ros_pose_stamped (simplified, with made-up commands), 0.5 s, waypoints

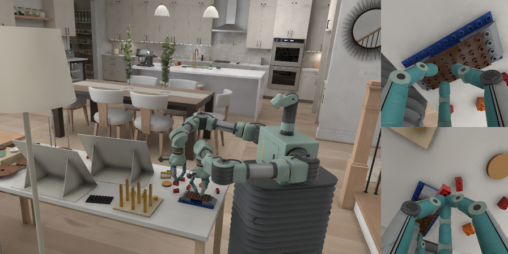R 535 -171 104, 1 0 -100, -52 -86 0, 0, tips 0 -6 147, 6 5 147, -6 5 146. L 421 -89 66, 0 0 -100, 88 -48 0, 25, tips 0 21 147, 18 -10 147, -17 -10 147. Base. Camera 799 1227 833, -22 -93 -29, -98 21 5
right_pose: {position: {x: 0.5349, y: -0.1710, z: 0.1037}, orientation: {x: 0.963, y: -0.268, z: 0.004, w: 0.001}}
right_gripper: {position: 0.0000}
right_thumb: {thumb_x: 0.0000, thumb_y: -0.0065, thumb_z: 0.1469}
right_index: {index_x: 0.0063, index_y: 0.0051, index_z: 0.1470}
right_middle: {middle_x: -0.0058, middle_y: 0.0049, middle_z: 0.1462}
left_pose: {position: {x: 0.4212, y: -0.0893, z: 0.0664}, orientation: {x: 0.861, y: 0.508, z: -0.002, w: 0.001}}
left_gripper: {position: 0.0248}
left_thumb: {thumb_x: 0.0000, thumb_y: 0.0207, thumb_z: 0.1472}
left_index: {index_x: 0.0177, index_y: -0.0101, index_z: 0.1469}
left_middle: {middle_x: -0.0174, middle_y: -0.0100, middle_z: 0.1466}
base: {forward: 0.0000, left: 0.0000, turn_left: 0.000}

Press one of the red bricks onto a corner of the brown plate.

right_pose: {position: {x: 0.3888, y: -0.1107, z: 0.0967}, orientation: {x: 0.962, y: -0.273, z: 0.001, w: 0.000}}
right_thumb: {thumb_x: 0.0000, thumb_y: 0.0027, thumb_z: 0.1419}
right_index: {index_x: -0.0046, index_y: -0.0029, index_z: 0.1400}
right_middle: {middle_x: 0.0038, middle_y: -0.0018, middle_z: 0.1397}
left_pose: {position: {x: 0.3914, y: 0.0269, z: 0.1645}, orientation: {x: 0.862, y: 0.506, z: -0.005, w: -0.003}}
left_gripper: {position: 0.0254}
left_thumb: {thumb_x: 0.0000, thumb_y: 0.0194, thumb_z: 0.1470}
left_index: {index_x: 0.0176, index_y: -0.0098, index_z: 0.1470}
left_middle: {middle_x: -0.0178, middle_y: -0.0103, middle_z: 0.1467}
base: {forward: 0.0001, left: 0.0000, turn_left: 0.000}
